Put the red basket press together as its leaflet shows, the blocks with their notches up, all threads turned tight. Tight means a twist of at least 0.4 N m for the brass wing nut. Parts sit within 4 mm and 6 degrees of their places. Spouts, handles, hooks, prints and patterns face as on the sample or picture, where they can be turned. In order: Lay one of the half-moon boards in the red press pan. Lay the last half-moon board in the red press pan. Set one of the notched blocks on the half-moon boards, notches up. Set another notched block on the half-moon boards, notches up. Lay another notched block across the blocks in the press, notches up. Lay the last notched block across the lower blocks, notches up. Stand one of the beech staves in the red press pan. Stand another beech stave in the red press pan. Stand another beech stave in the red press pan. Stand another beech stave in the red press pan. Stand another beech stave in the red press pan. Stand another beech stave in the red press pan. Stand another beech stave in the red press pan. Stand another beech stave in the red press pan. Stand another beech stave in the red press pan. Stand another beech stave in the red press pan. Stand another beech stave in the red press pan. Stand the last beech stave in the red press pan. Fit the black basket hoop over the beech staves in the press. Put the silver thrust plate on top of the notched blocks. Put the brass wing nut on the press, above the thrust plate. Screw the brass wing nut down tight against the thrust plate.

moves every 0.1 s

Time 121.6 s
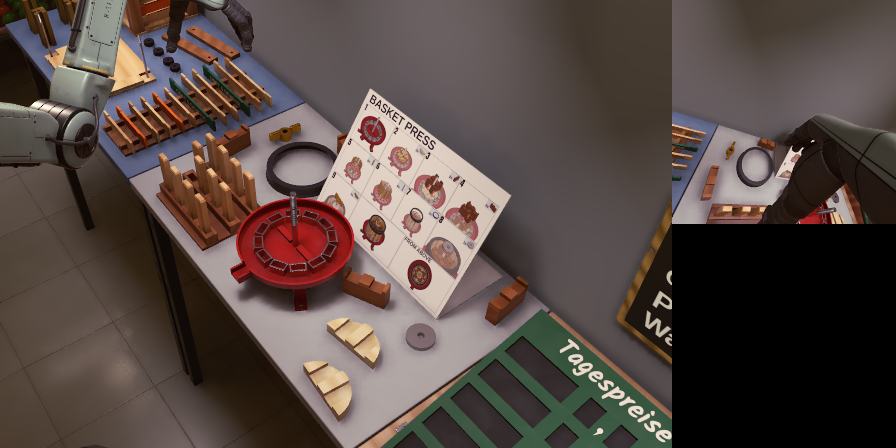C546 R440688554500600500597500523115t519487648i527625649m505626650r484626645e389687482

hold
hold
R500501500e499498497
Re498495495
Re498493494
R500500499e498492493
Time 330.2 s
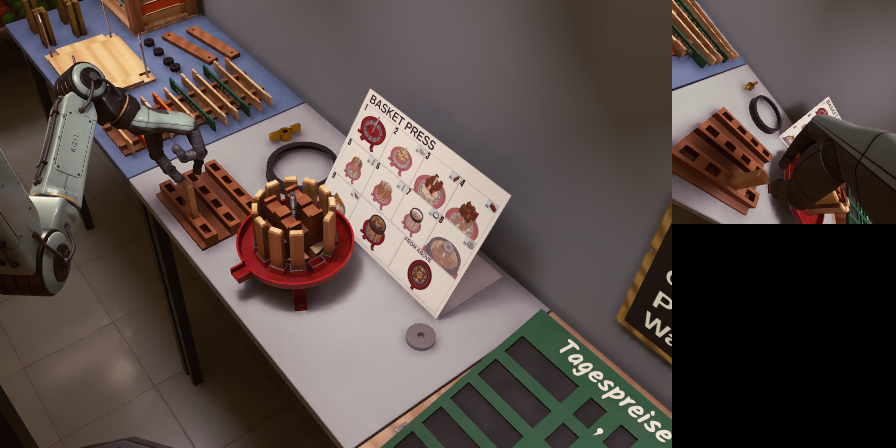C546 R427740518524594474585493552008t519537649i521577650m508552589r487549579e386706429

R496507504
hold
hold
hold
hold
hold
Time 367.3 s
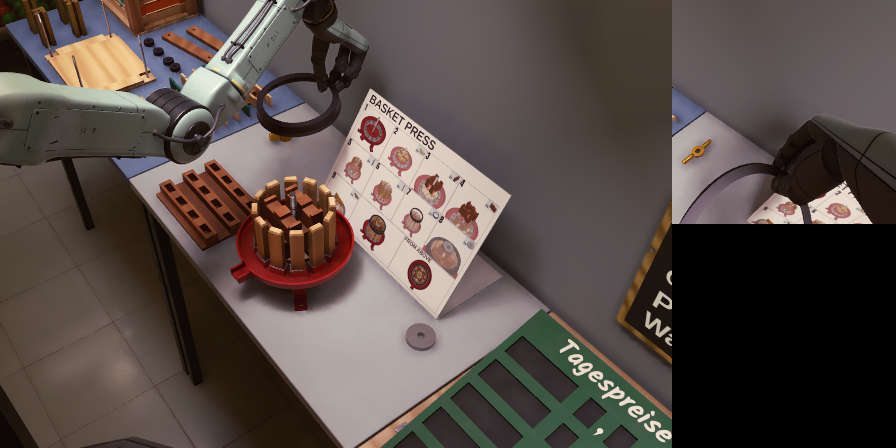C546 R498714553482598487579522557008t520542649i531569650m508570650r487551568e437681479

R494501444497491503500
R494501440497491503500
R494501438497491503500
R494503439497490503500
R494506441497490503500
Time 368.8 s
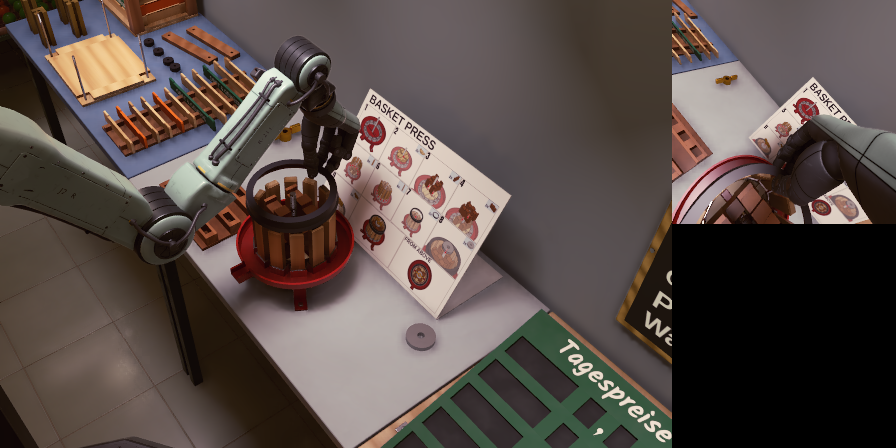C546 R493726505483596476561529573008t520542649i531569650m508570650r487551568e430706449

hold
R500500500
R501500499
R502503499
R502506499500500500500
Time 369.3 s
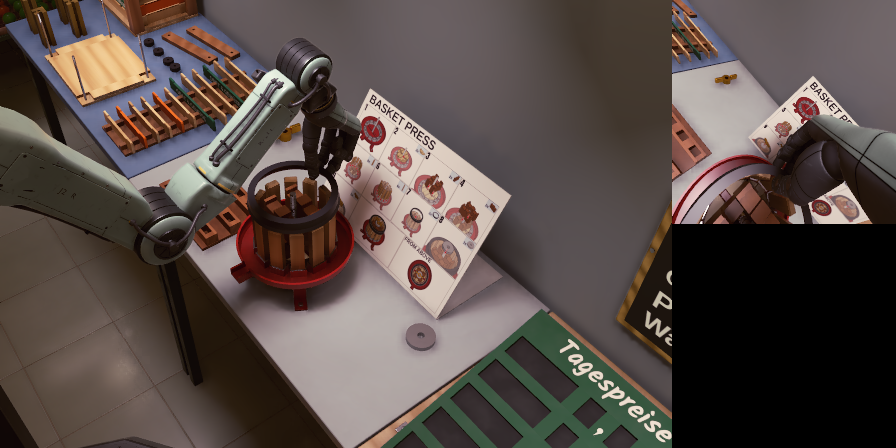C546 R493727505483596476561529573008t520542649i531569650m508570650r487551568e430706448

R500509499
R500510500
R500510500
R499510500
R500507500
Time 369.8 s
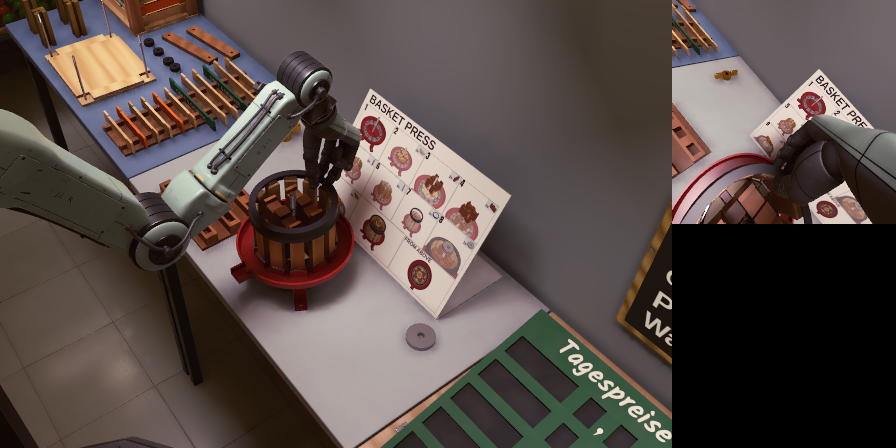C546 R493733505483596476561529573008t520542649i531569650m508570650r487551568e428708447

R500504500
hold
hold
hold
hold
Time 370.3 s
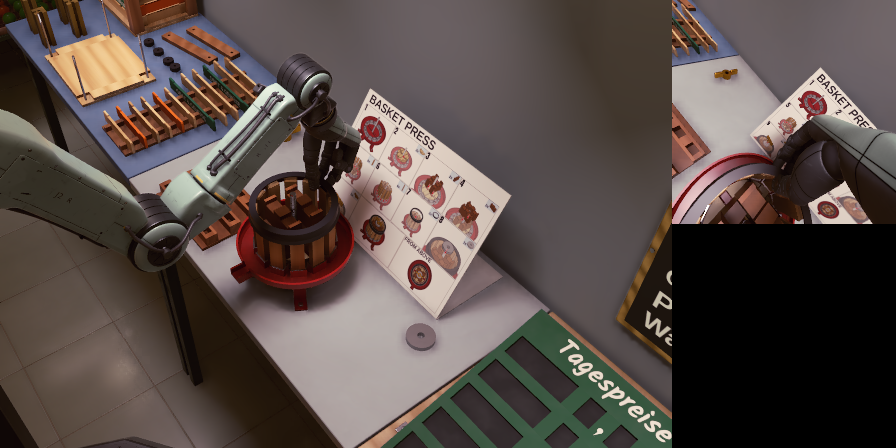C546 R493733505483596477562529573008t520542649i531569650m508570650r487551568e428708447

R500500500500500500500t500507498i500497499m500496498
Rt499500500i500499500m500499500
Rt500499500i500501500m500501500
Rm500501500
Rt500500499i500501500m500501500
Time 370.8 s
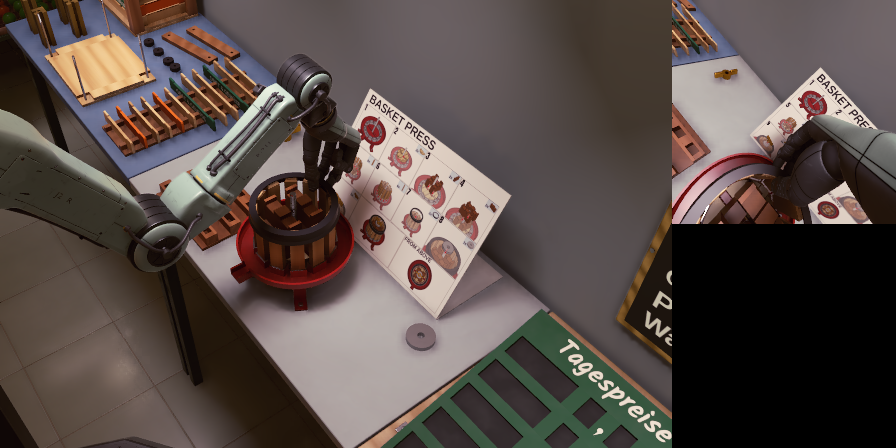C546 R493733505483596477562529573012t519540649i531570650m508572651r487551568e427708446

Rt500499500i500501500m500501500
Rt500496500i500506500m500505500r500500501
Rt500492500i499510499m500509499r500498505
Rt500492500i500509500m500510499r500497508
Rt500495500i500505500m500505500r500498508
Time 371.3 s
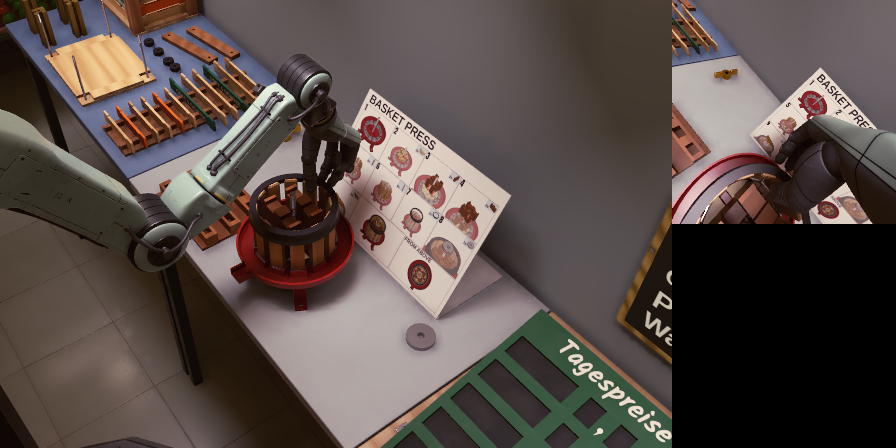C546 R493733505483596477562529573030t519532649i531580650m508582650r487549574e428708447

Rm500501500r500499506
hold
R500498500r500500502
R500496500
R500492500
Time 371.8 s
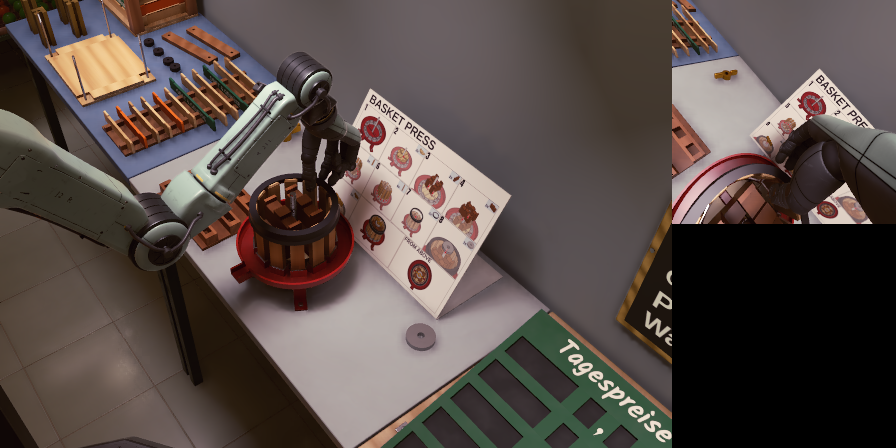C546 R493732505483596476562529573032t519531649i531581650m508582650r487548579e428708447

R500487500
R500486500
R500490500
R500495500
hold
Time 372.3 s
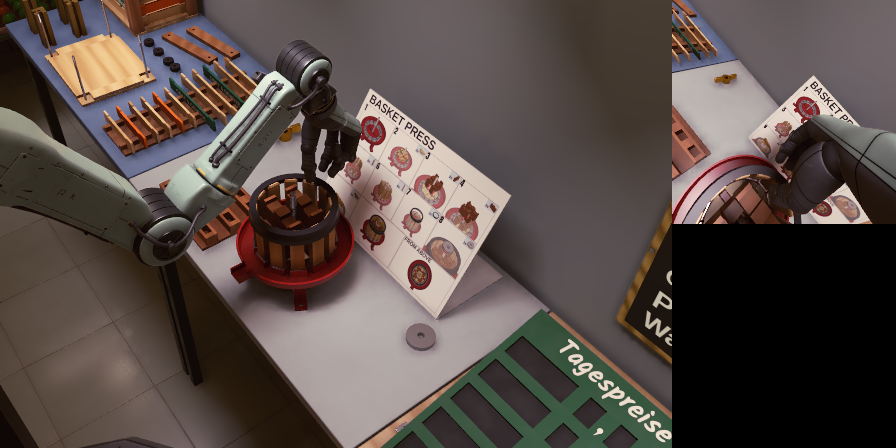C546 R493727505483596477562529573032t519531649i531581650m508582650r487548579e430707448

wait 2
Rt500499500i500502500m500499500
Rt500490502i498513503m499489493
Rt500475502i496529502m498477474
Rt500465500i492532500m500473453
Rt501469497i494528496m502485453
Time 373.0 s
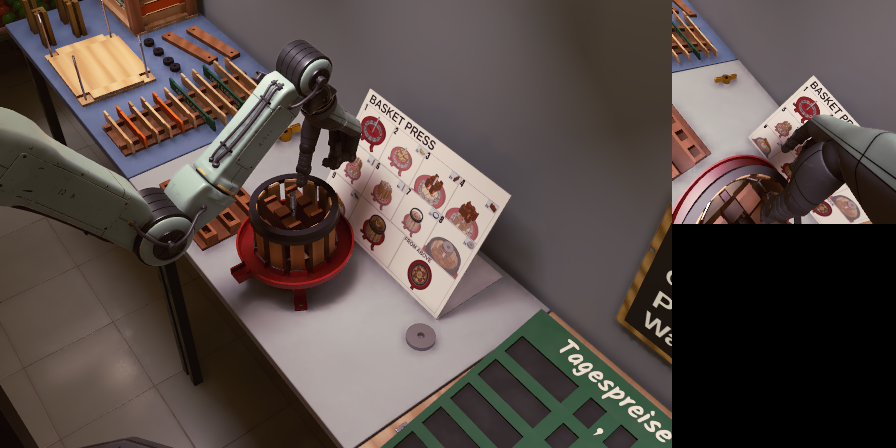C546 R493727505483596476562529573065t519500651i525615652m508553610r487548579e430707448

Rt500481496i493515496m501497470
Rt500491498m500500488
Rm500500496
hold
Ri500501500
R501498498t500503501i500497501
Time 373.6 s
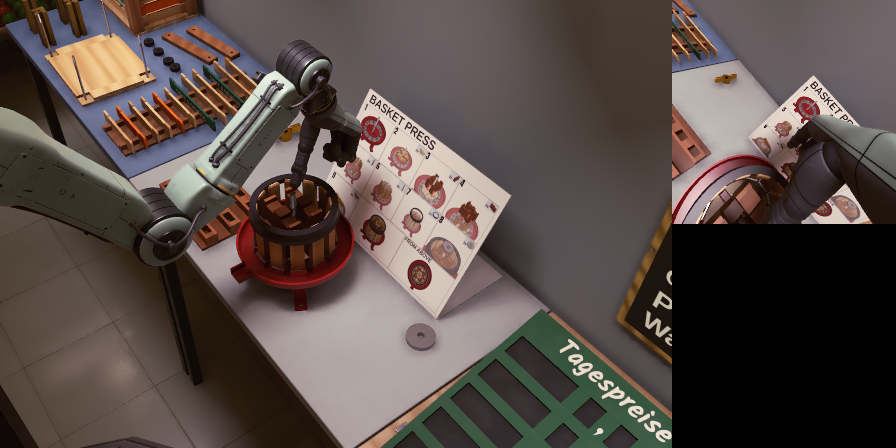C546 R493727505483596476562529573083t519487647i519624649m508553590r487548579e430707448

R503495495501502499500t500507501i500493501
R510492486502507498500t500510501i500491501
R520491473503514498500t500510500i500491500
R528494462503519497500t500510500i500496499
R534501454504523496500t500510500i500498498
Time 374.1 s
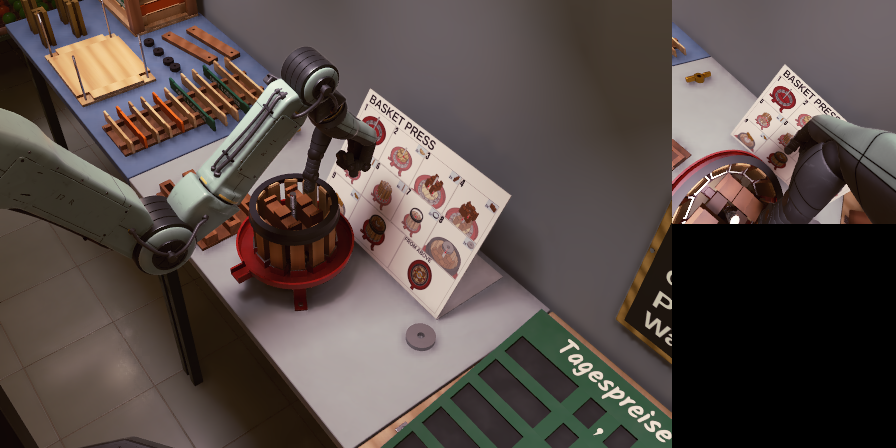C546 R502724494483597484576524561062t519501649i520610651m508553589r487548579e431708443

R536511451504525494500t500510500i500496499
R537524451503526494500t500510496i500493500
R536535451502526493500t501510489i500490495
R536542451502526493500t501510484i500490489
R536546451501526492500t501506488i501491485
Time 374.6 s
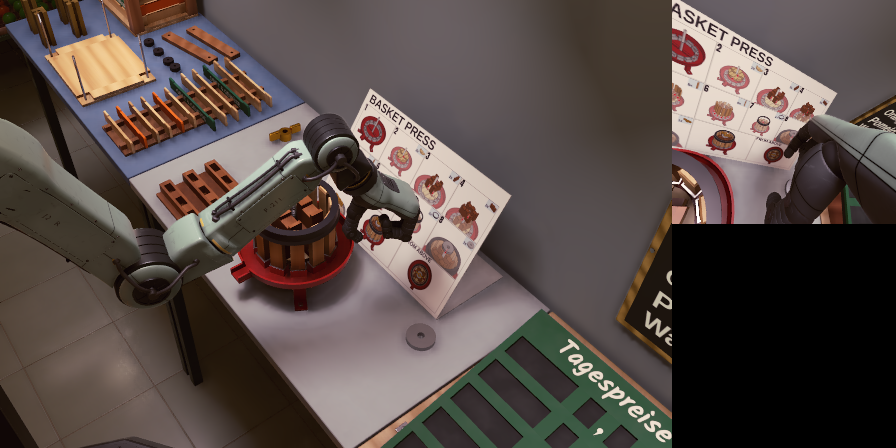C546 R522738468488599498597512519037t520518638i520597645m508553589r487548579e427713431

R536547451500526492500t501503493i501497492
R533547455499524492500t501501497i501498495
R528546463499520493500i501498496
R520545474499515495500
R511541486499508496500
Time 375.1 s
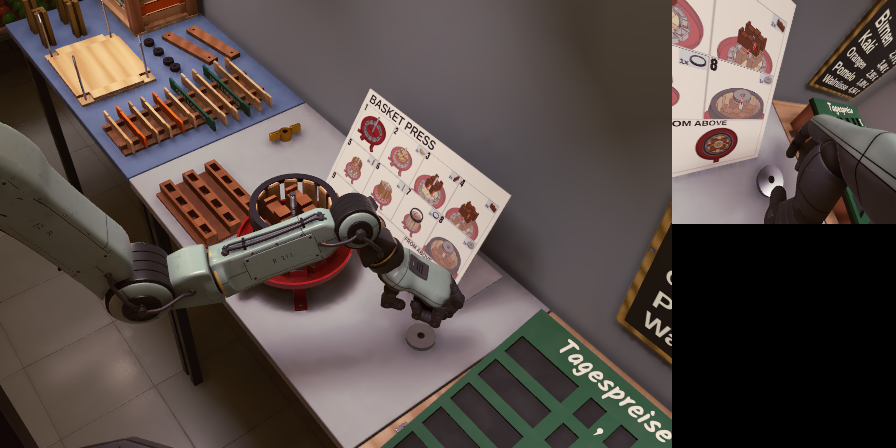C546 R539763446498600501598502478031t522521631i521591632m508553589r487548579e426714425

R504531495499503497500
R500519500
R500508501
R500503501
hold
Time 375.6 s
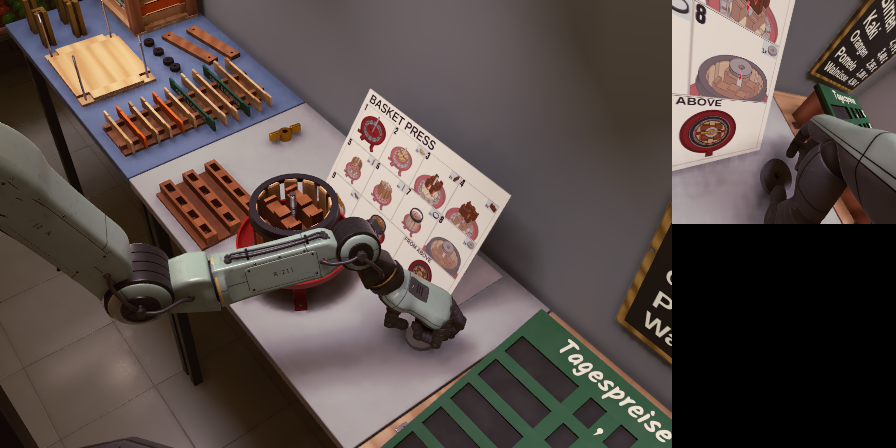C546 R540772444501600500597499476031t522521631i522591632m508553589r487548579e426714425

hold
hold
hold
R499503500
R499506499
R500511499
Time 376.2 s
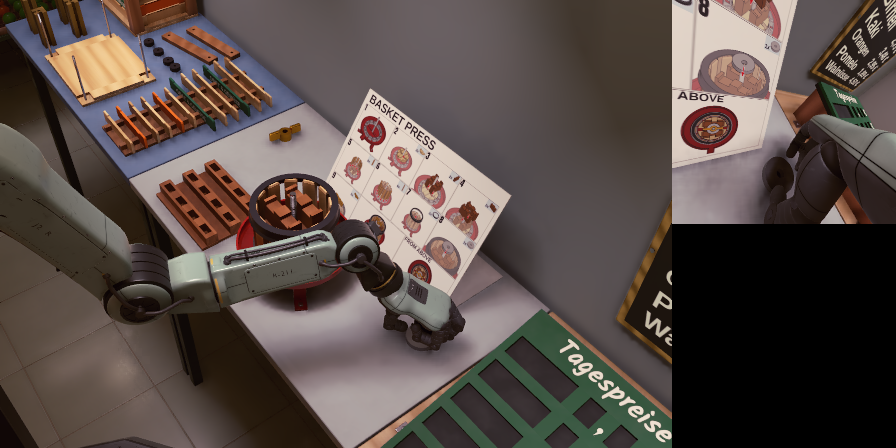C546 R540774444501600500597499476031t522521631i522591632m508553589r487548579e426714425

R500514500
R500512500
R500508500
hold
hold
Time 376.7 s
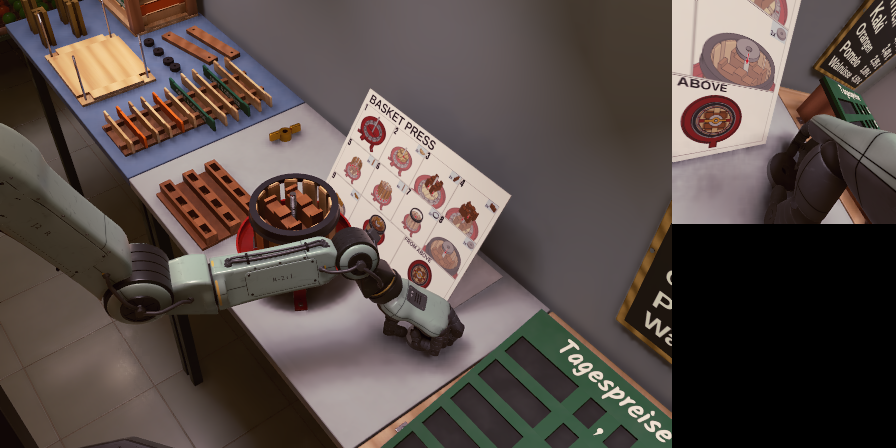C546 R540778444502600500597498476031t522522630i522591632m508553589r487548579e426714425

hold
Rt500503500i500497499
Rt500506500i501494499m500500496r500500497
Rt500508499i501492498r500500496
Rm500500496
R499502500t501507499m500500496r500500497
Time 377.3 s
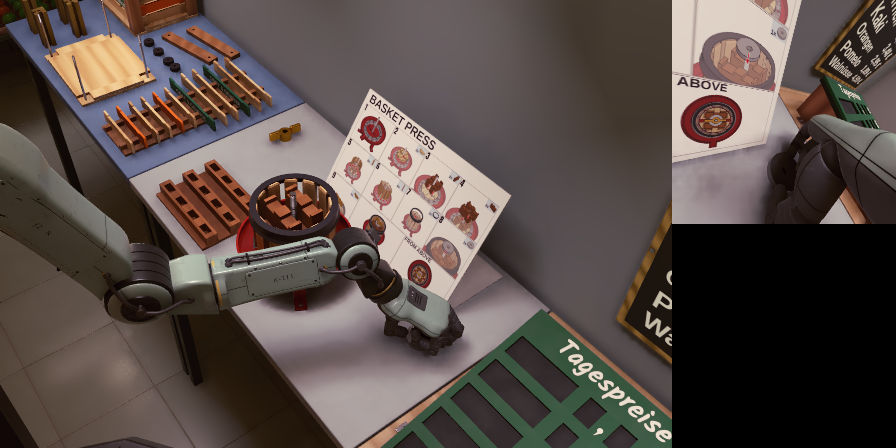C546 R540778444501600500597499476029t521523630i522589631m508553585r487548576e426714425

R499499500t501508497i501493497r500500497
R500490500m500500496r500500497
R500476500m500500496r500501497
R499465501t501507498i501492498r500501497
R495461503500499501500m500500497r500501497
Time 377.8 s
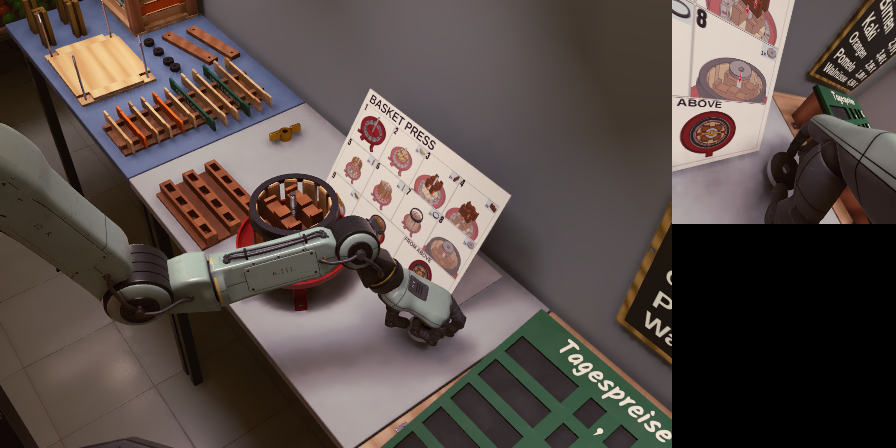C546 R540769445501600500597499476028t522524629i522589630m508553579r487549571e425714425

R488460510500495501500m500501497r500501497
R477459519500489500500
R466460526500485500500
R458459532500482501500r500502499
R454459535500480501500
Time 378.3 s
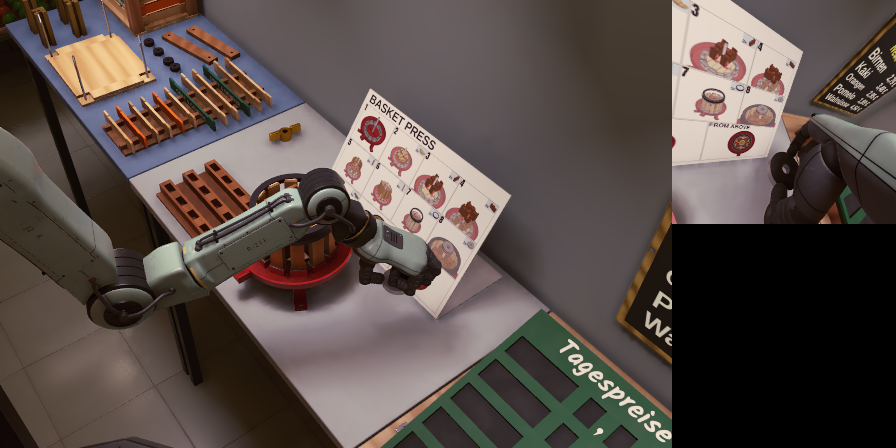C546 R525747456502600500600498497028t522524629i522589630m508554576r487551568e417718425

R454459536500479501500
R454460536500479501500
R455460535500480501500
R454461535500480502500
R454464536501479502500
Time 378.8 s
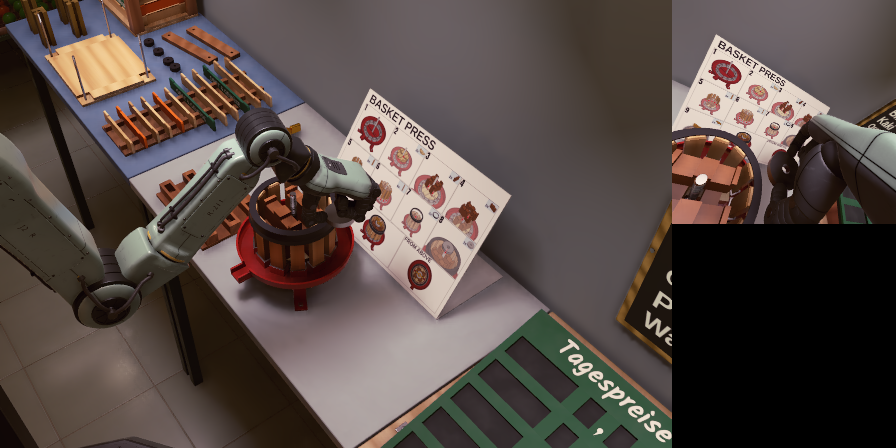C546 R500725475502600500594498534028t522524629i522589630m508554576r487552567e411719428

R457472534501480501500
R462483530500483501500
R471492522500487502500
R483497512501493502500
R493500505501497501500
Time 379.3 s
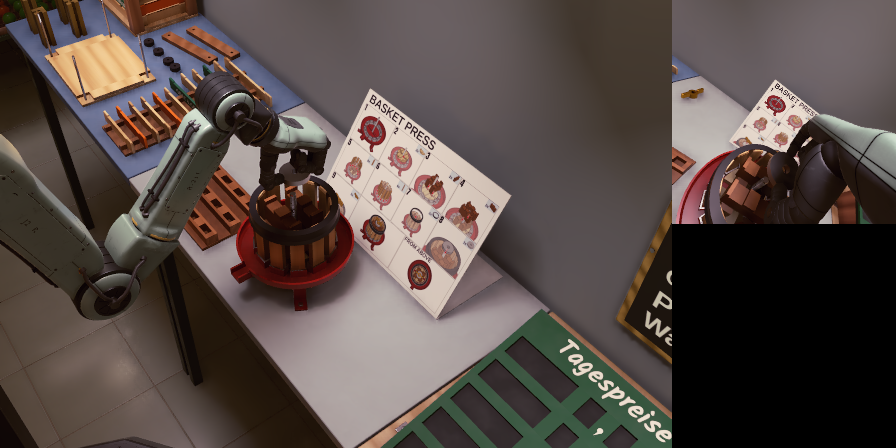C546 R483717488501600500581499558028t522524629i522589630m508554576r487552567e409719431

R498500502
hold
hold
hold
hold
R499500500501499500500
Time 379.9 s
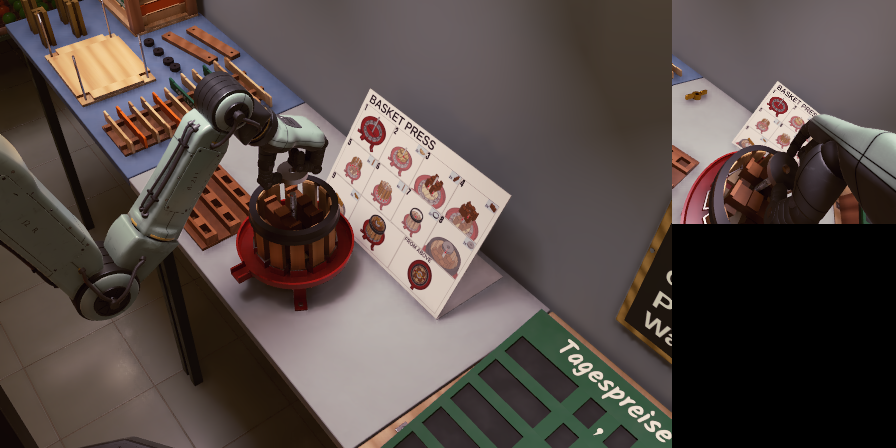C546 R482717489501600501581499559028t522524629i522589630m508554576r487552567e409719431

R499502499
R499507499
R499511500
R499513500
R500515500
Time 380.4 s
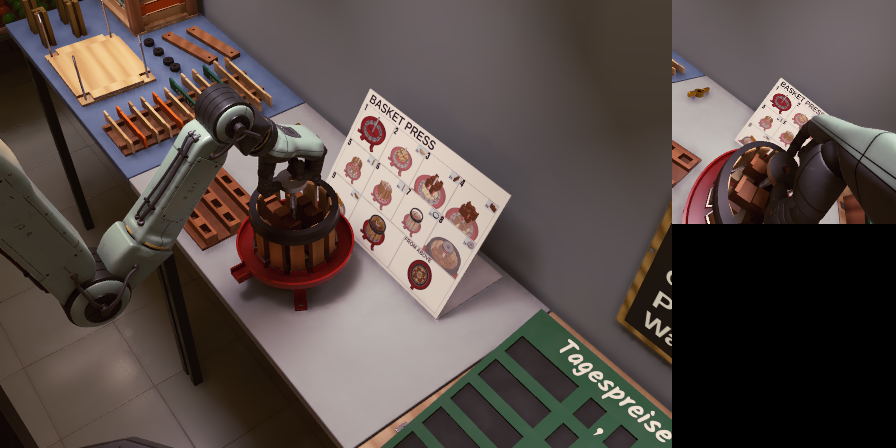C546 R482723489501600502580499560028t522524629i522589630m508554576r487552567e406720429

R500515500
R500515500
R499515500
R499515500
R500514500
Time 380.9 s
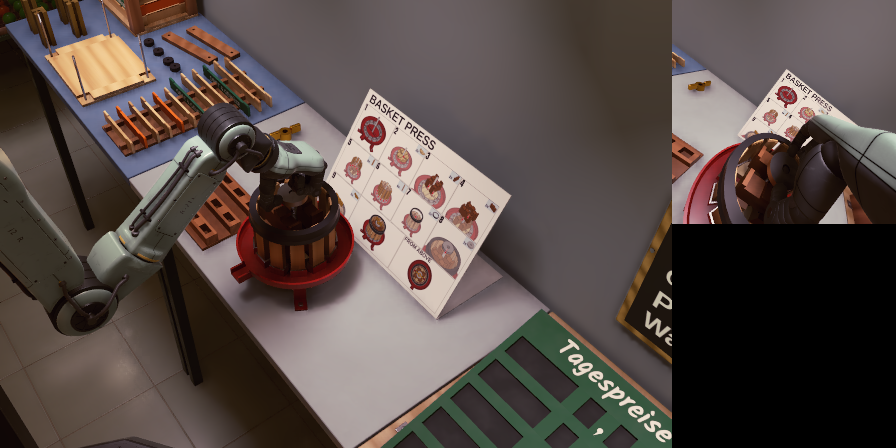C546 R482731489501600502580499560028t522524629i522589630m508554576r487552567e401721425

R500514500
R500510500
R500506500
Rt499506499
hold
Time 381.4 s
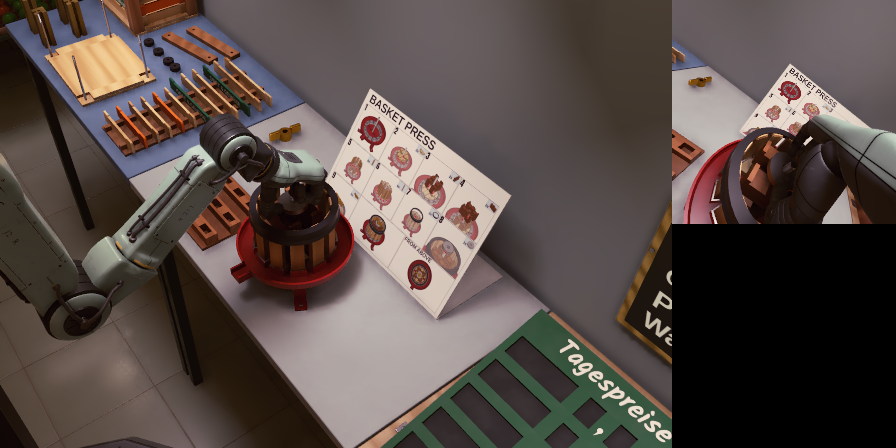C546 R482735489501600502580498560028t522524629i522589630m508554576r487552567e399722424

hold
Rt500503499i501496499
Rt501500500i500500501
Ri500501500
Rt500499499
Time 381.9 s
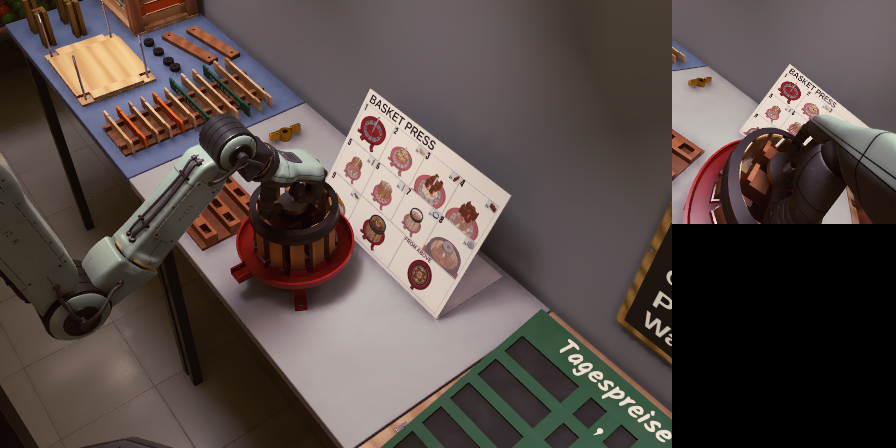C546 R482735489501600502580498560030t522524629i522591631m508554576r487552567e399722424

Rt500499499i500500501
Rt499498500i499501502
R500499500t499498501i499501502
R500497500i499501502
R500490500t500500501
R500480500t500500501i500499499m500499504r500498503
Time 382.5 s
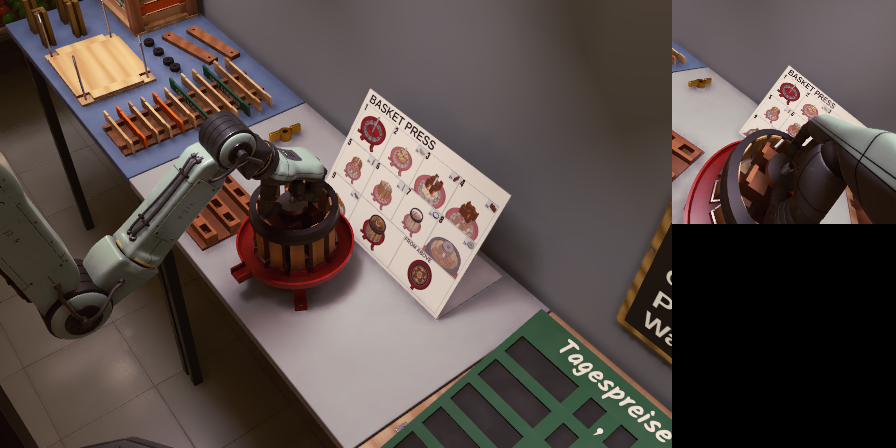C546 R482733489501600502580498560033t521521630i521593634m508554576r487552567e400722424

R500474500m500499508r500497507
R500472500m500498509r500497508
R500477500m500500507r500499507
R500486500m500500505r500500505
R500493500
